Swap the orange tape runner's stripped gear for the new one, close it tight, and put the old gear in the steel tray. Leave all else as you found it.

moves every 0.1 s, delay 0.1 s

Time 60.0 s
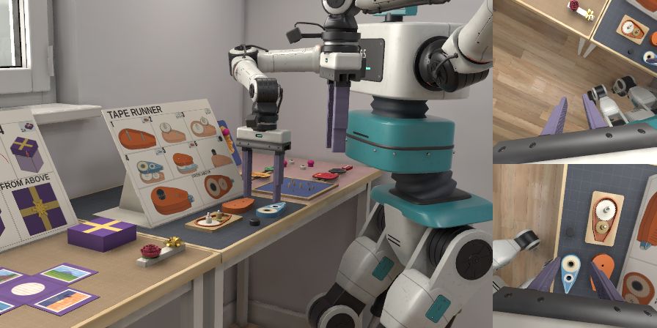C511 R506594613500600500413500549069e495513685 L541549525500600500491500600038e608472491

R455498476500500500471
R457500477
R467504482
R478507488
R489507494
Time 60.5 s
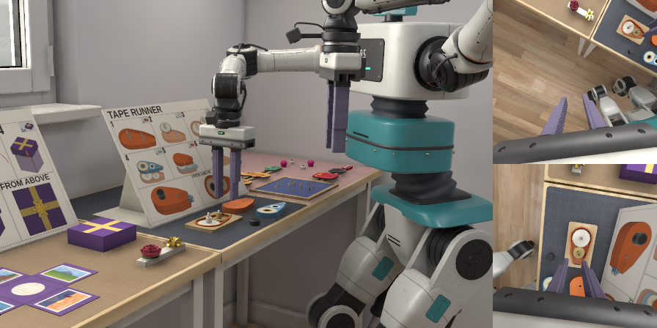C511 R486594602501600501413500549029e495514674 L541549525500600500491500600038e608472491

R496505498
hold
hold
hold
R500510500
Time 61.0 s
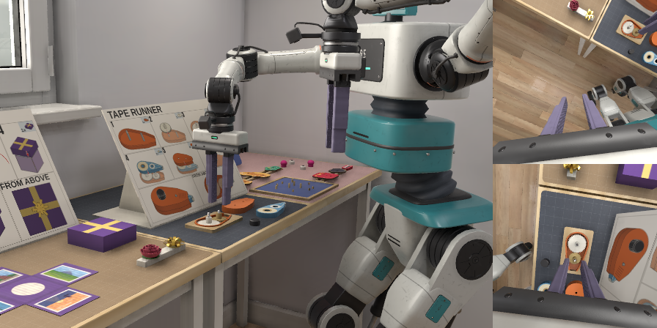C511 R484596601500600501413500549029e495515674 L541549525500600500491500600038e608472491

R500518499
R500519499
R500514500
R500509500
hold
